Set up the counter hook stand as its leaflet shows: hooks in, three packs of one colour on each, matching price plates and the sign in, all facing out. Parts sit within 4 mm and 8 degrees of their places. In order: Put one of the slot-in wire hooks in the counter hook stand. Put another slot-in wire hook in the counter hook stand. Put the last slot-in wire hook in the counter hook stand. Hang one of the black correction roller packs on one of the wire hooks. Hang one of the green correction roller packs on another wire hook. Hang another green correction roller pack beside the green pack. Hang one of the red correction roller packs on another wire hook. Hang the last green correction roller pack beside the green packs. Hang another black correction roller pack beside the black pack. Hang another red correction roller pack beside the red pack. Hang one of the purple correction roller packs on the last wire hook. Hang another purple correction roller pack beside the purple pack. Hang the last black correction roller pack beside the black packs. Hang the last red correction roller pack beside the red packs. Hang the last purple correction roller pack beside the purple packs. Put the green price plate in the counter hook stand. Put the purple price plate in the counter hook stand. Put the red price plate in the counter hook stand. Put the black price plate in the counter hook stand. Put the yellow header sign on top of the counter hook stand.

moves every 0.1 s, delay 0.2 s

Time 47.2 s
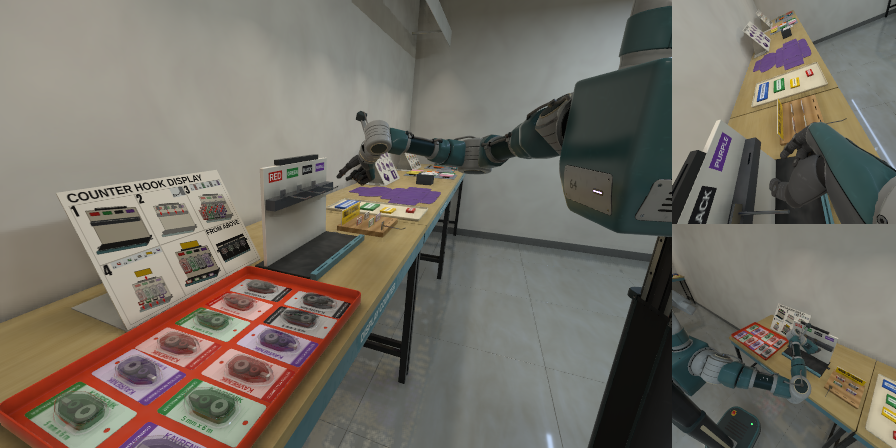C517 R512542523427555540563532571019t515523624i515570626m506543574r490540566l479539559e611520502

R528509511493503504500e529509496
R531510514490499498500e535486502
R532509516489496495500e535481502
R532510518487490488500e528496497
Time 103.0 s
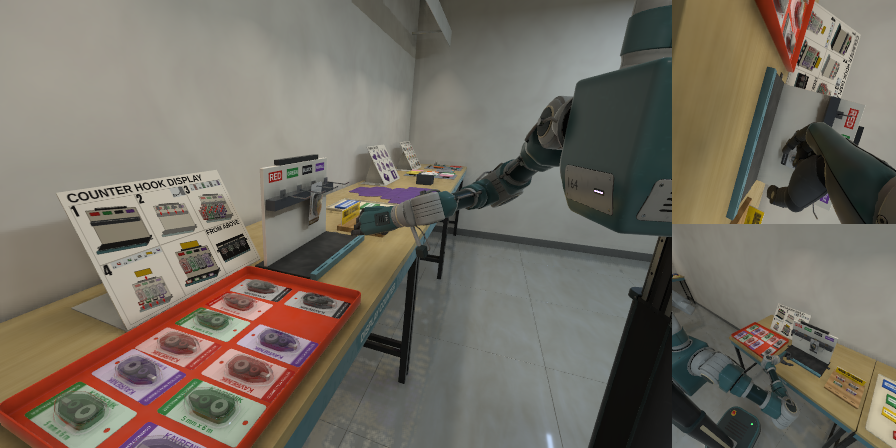C517 R525577479488557581403511478033t515514624i515580625m506544574r490541566l479539560e621542493

R507503471468483484500
R506503473467479492500
R506504475468478497500
R504504478470480500500
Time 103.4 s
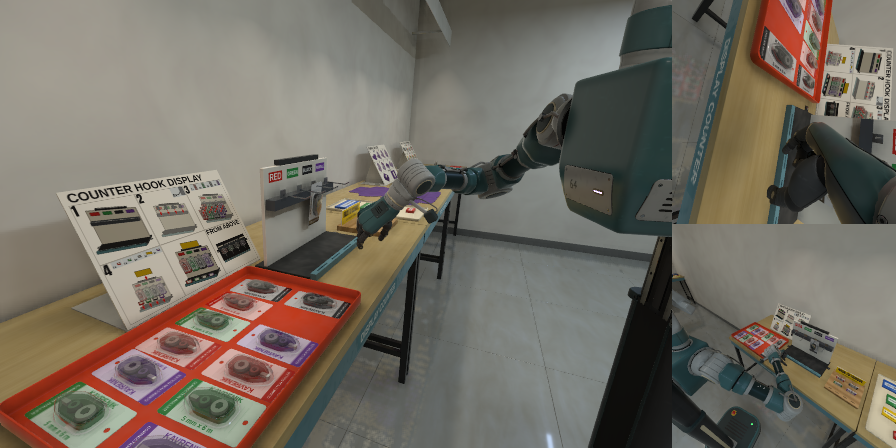C517 R528579467495584554414524455033t515514624i515580625m506544574r490541566l479539560e619537496

R502504483476484501500
R501503489482489501500
R501502494490494501500
hold
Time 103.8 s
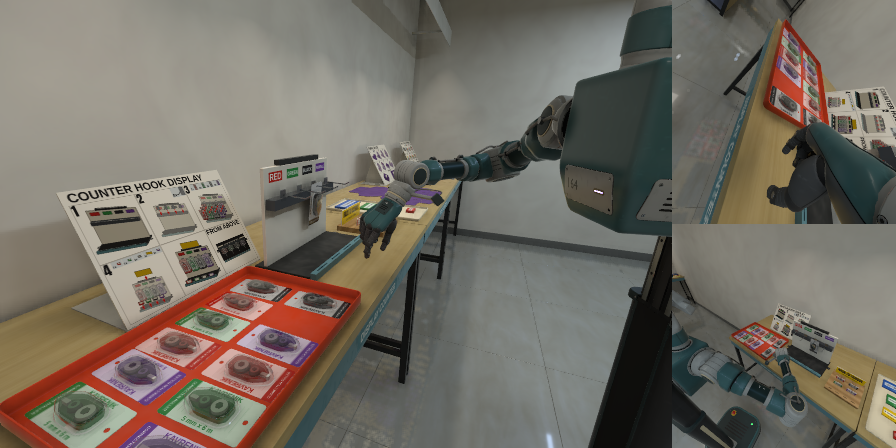C517 R530581457488598515431502428033t515514624i515580625m506544574r490541566l479539560e625524501

hold
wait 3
R500500500
hold
hold
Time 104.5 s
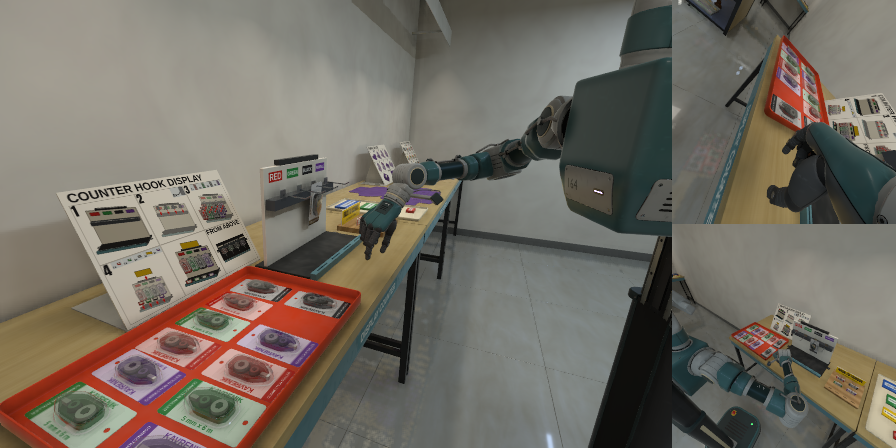C517 R530581457487598511432500427033t515514624i515580625m506544574r490541566l479539560e626524501

hold
B501502501
B505508505
B511517511
R499500497500500500500 B518527518
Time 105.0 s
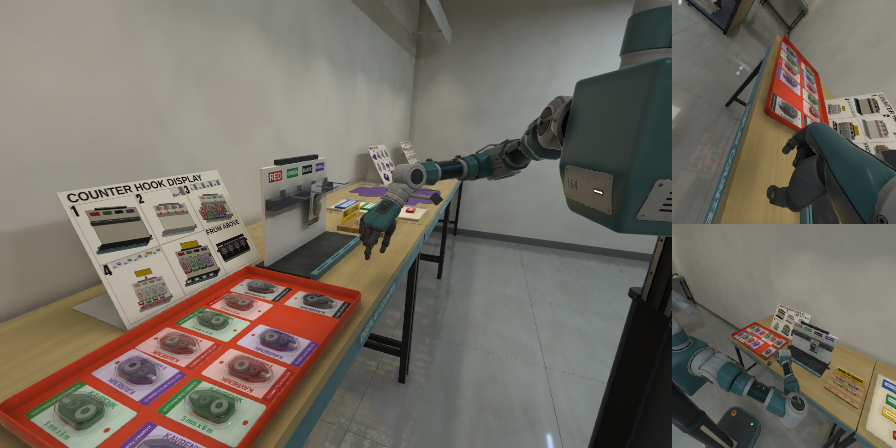C517 R530582457487598511432499427033t515514624i515580625m506544574r490541566l479539560e624524500

B523536524
B528544528
B532550532
B535555535
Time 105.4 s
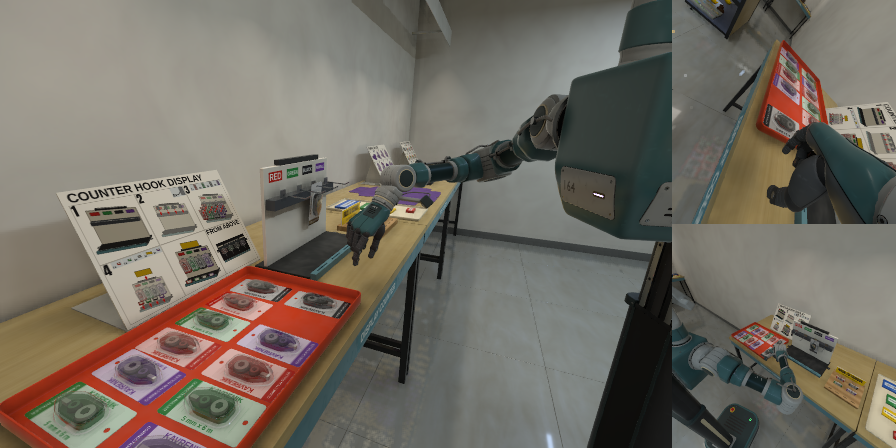C517 R516582441486598510436499423033t515514624i515580625m506544574r490541566l479539560e606524488

B536558538
B537560539
R501499499 B537561539
B536560538
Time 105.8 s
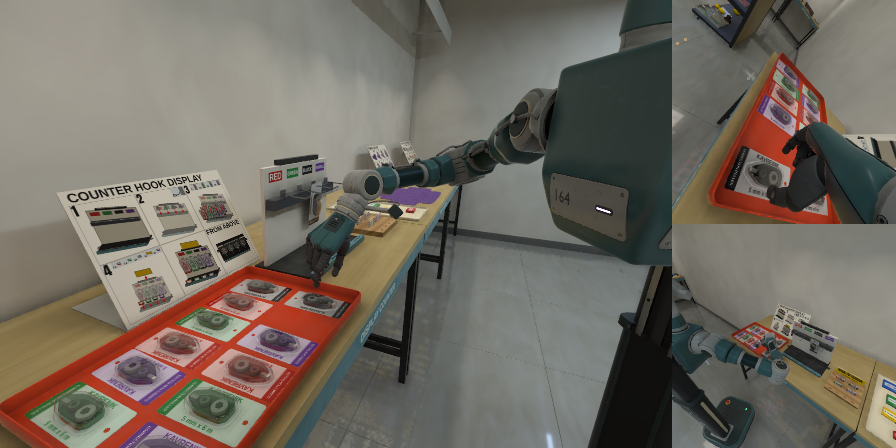C517 R492582410485599509444499417033t515514624i515580625m506544574r490541566l479539560e576524464

B535557536
B532552534
B529546530
B525539526
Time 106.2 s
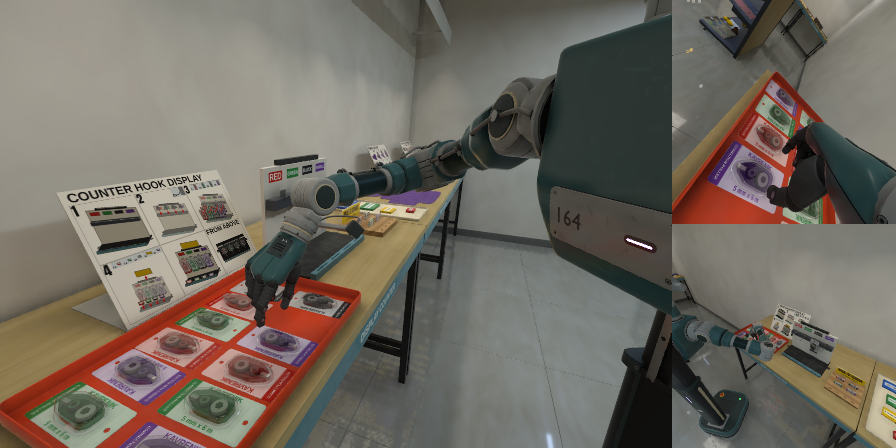C517 R470582374485599508453499412033t515514624i515580625m506544574r490541566l479539560e549524438

B520531520
B514522515
B508513509
hold
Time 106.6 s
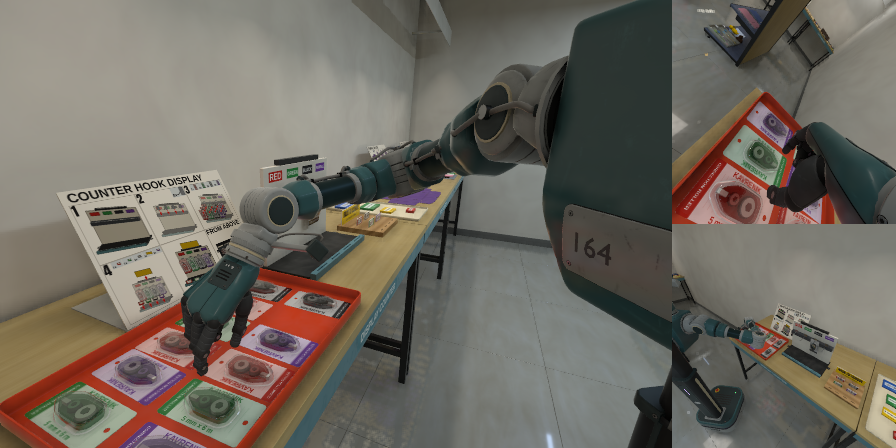C517 R459582349484599507460500409033t515514624i515580625m506544574r490541566l479539560e535523421

hold
hold
hold
hold
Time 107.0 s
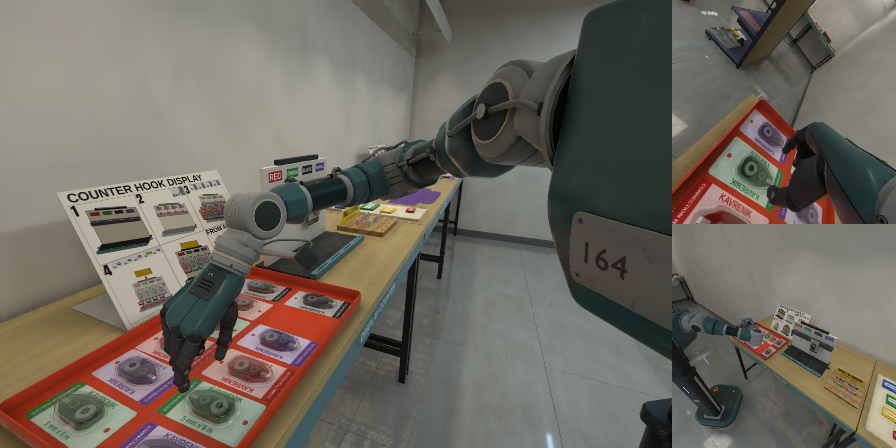C517 R458582347484599506460499408033t515514624i515580625m506544574r490541566l479539560e534523420

hold
hold
hold
R505504499
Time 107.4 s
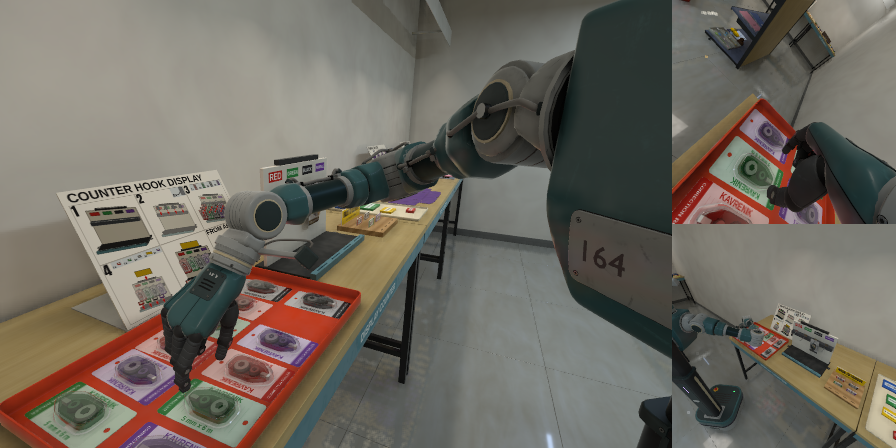C517 R457582346484599506461499408033t515514624i515580625m506544574r490541566l479539560e533524420

R508509499
R507513499
R503514499
R501509499
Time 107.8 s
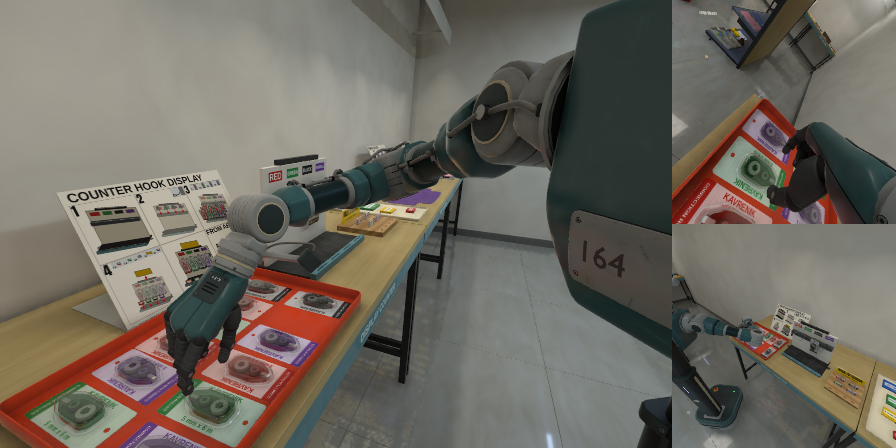C517 R459584346484599506461499408033t515514624i515580625m506544574r490541566l479539560e534524420

R501503499
R501500499
hold
hold
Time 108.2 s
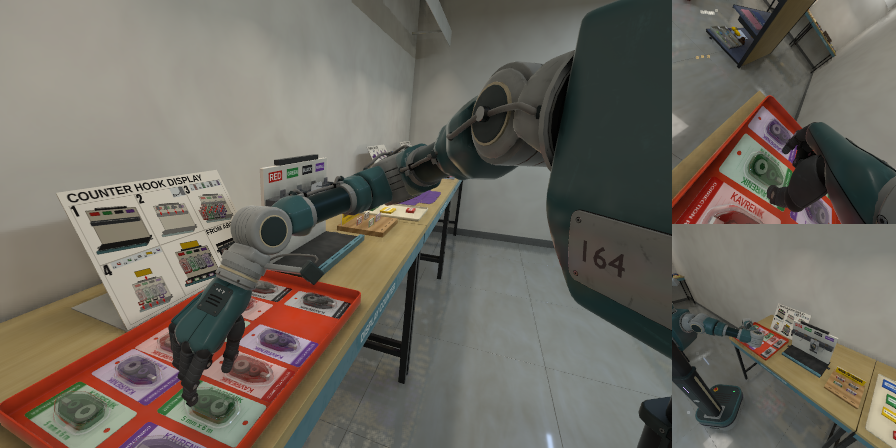C517 R459587346484599506460499408033t515514624i515580625m506544574r490541566l479539560e535525419

R501505499
R501512498
R501516498500500499500
R501516499
R501514499
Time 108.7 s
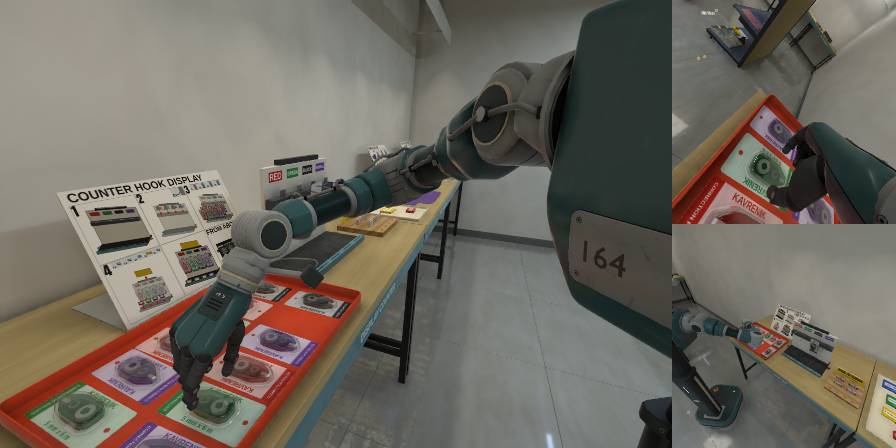C517 R459591346484599506461499408033t515514624i515580625m506544574r490541566l479539560e535528418

R502512499
R501507498
hold
hold
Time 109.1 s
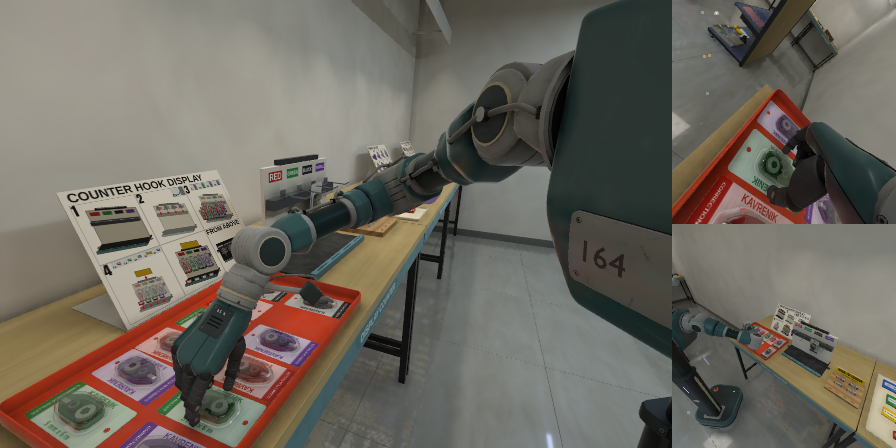C517 R460596346485599506461500408033t515514624i515580625m506544574r490541566l479539560e535531417

hold
Rt501506500i500495500
hold
Rt500504500i500497500
Rt501509499i501491499m500500498r500500498l500501498
Rt501510498i501490498m500500497r500500497l501500497
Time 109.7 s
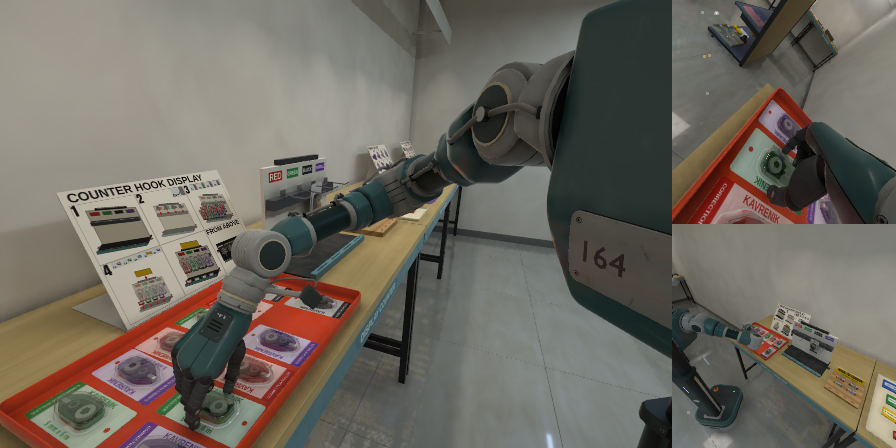C517 R459596346485599506461500408029t515517625i515577626m506544574r490541566l479539560e535531417

Rt501512498i501489498m500500497l501500497
Rt501512498i501489498m500500497r500500497l501500498
Rt500513498i501488498m500500497r500500497l500500498
Rt501514498i501486498m500500497l500501498
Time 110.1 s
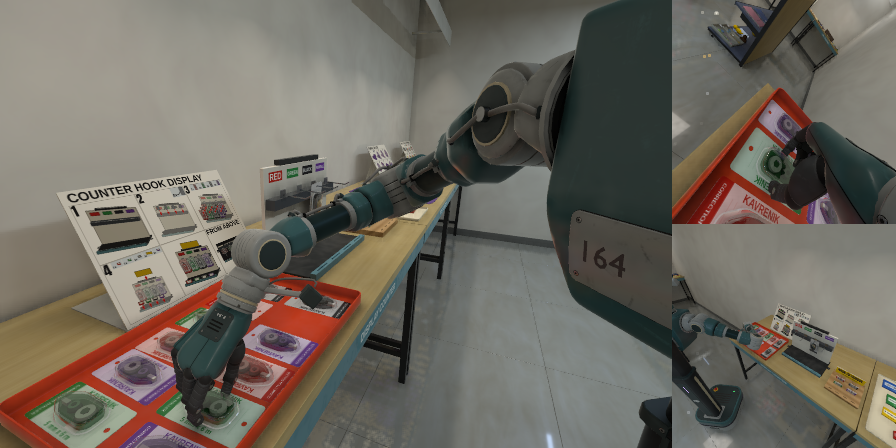C517 R459596346485599506461500408024t515520624i515574625m506544570r490540563l479539556e535531417

R501494499t501516497i501485497m500500497r500500497l500501498
R501485499t501517496i502483496m500500497l500501498
R499476500500502500500t501519496i502482496m500500497r500501498l500501498
R497470502498505501500t502520496i503481496m500501498r500501498
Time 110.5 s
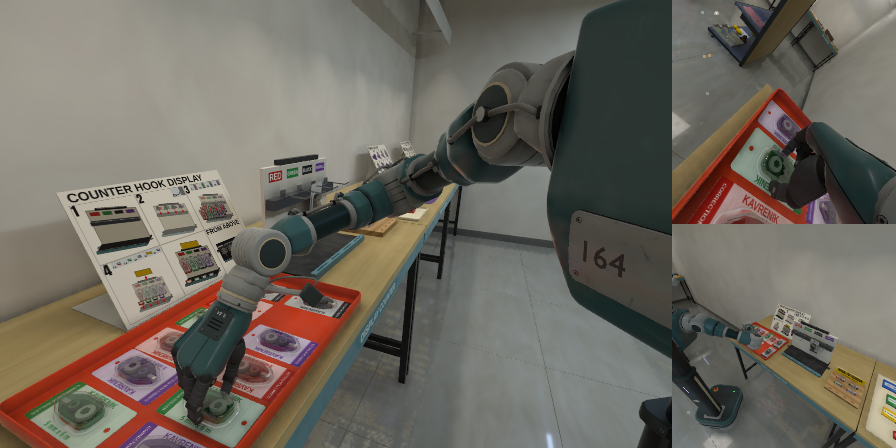C517 R459594346485599506460500408023t515521624i515573625m506544566r490540560l479540554e535530418

R493468505495511502500t502521495i503480495m500501498l500501498
R488470509492518504500r500501498
R484471512490524505500
R481471515488528506500e511476508
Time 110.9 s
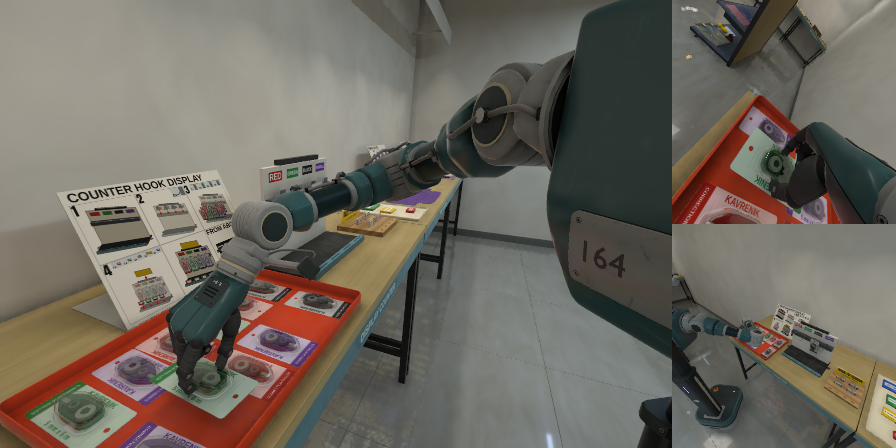C517 R456582348483599502447493415023t515521624i516574625m506545564r490542557l478541551e536521421

R480469515486531507500m500500499r499501499e516493504
R480468516485533507500e523525496
R483468520485535508500e530552487
R487470526486536509500
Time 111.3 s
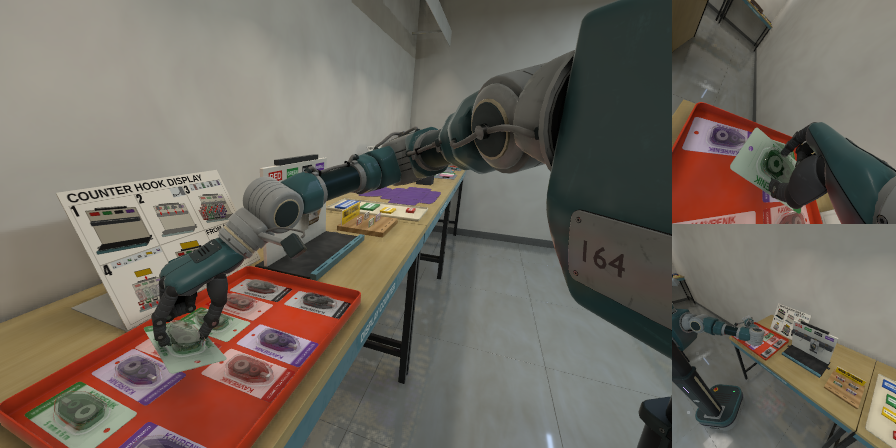C517 R447569354474596492419474447023t515521624i516574625m506545563r490543556l478542551e542519423

R496474531487536511500
R504477536489535512500
R515483541492534513500
R525488545494531513500
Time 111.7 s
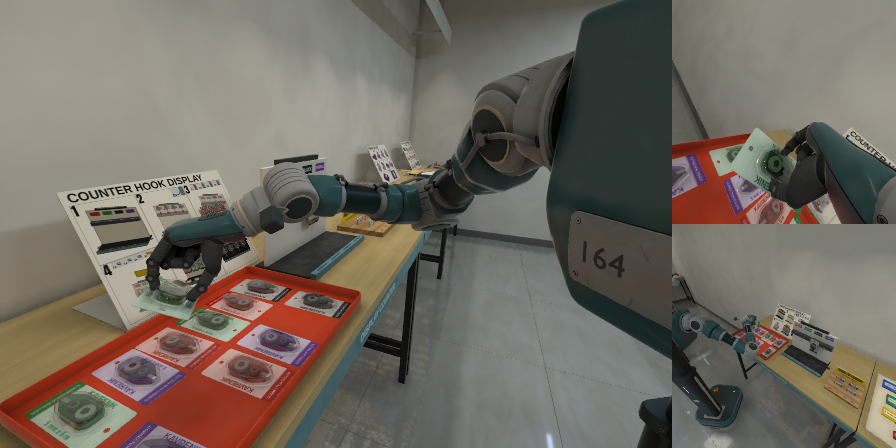C517 R443558366457590491410456497023t515521624i516574625m506545563r490543556l478542551e555544412

R533494547497528513500
R539499548500525513500
R541503548501523513500e552522446
R542504549499521513500e546515446
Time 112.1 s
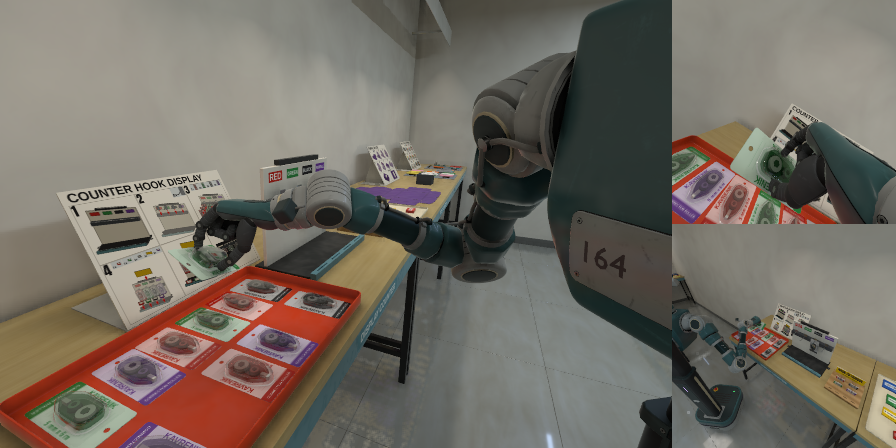C517 R453554386440580506426442534023t515521624i516574625m506545563r490543556l478542551e575561394

R540505549497519513500
R539505550495518514500
R537505551493517515500
R535504552491516516500
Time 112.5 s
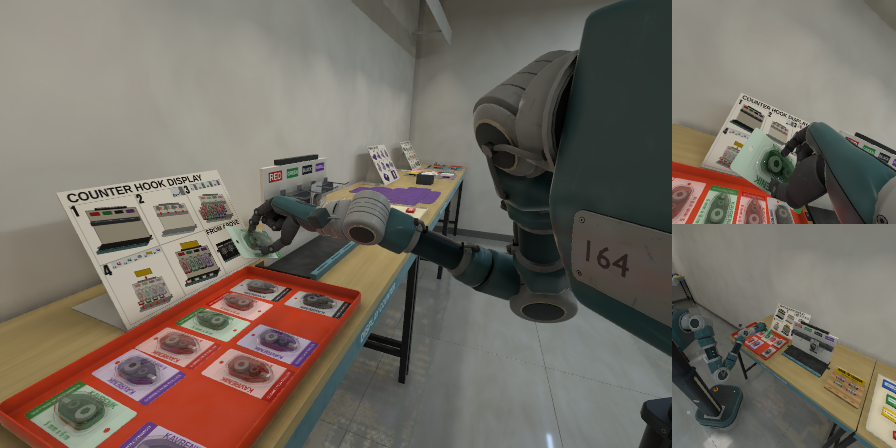C517 R468554408430568520450432554023t515521624i516573625m506545563r490543556l478542551e592566373

R533504552489515518500
R531504552487514520500
R530504552485513521500
R529504552483512522500
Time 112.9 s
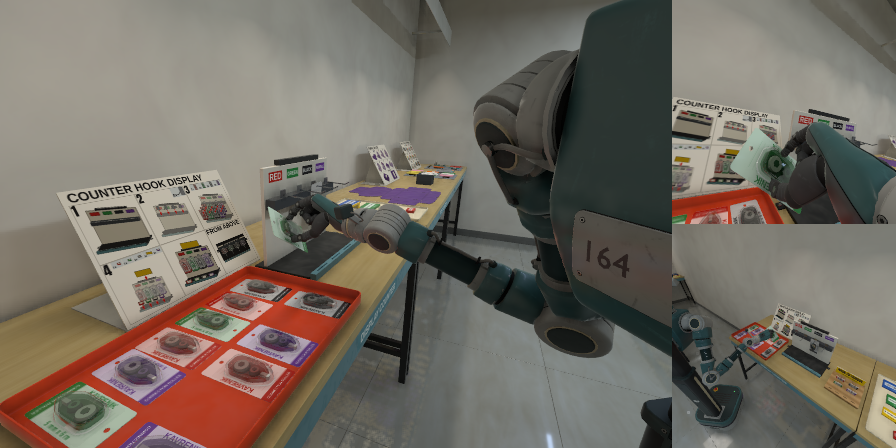C517 R481556430420554526480435573023t515521624i516573625m506545563r490543556l478542551e593570361

R528504552482512522500
R527504551482512523500
R526504551483512523500
R526504551483511523500e480505515
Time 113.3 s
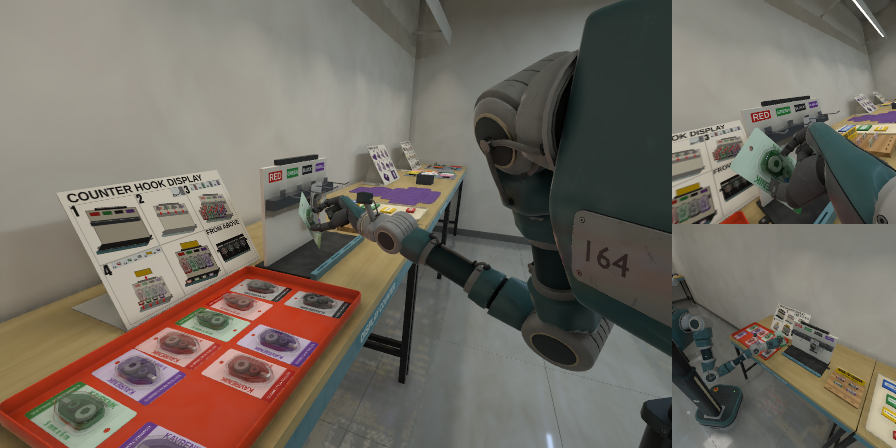C517 R492557453411535528511455589023t515521624i516574625m506545563r490543556l478542551e588573360

R525503550483511521500e481502519
R524503546484510519500e480501519
R517502539487508516500e479502518
R509501532491506512500e479501518
